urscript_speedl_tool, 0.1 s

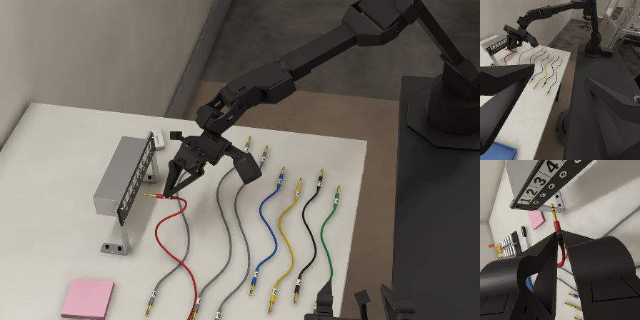R -171 1024 981, -59 72 -37, 21 58 78, 6. L 111 846 622, -1 31 95, 99 14 -4, 66. Camera 1130, -3 70 72, 100 5 0

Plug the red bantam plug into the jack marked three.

speedl(in_tool([0.001, 0.012, 0.011, 0.03, 0.03, -0.06]), a=5) # right
rq_move(255) # right
speedl(in_tool([0.000, 0.000, 0.000, 0.00, 0.00, 0.00]), a=5) # left
rq_move(0) # left
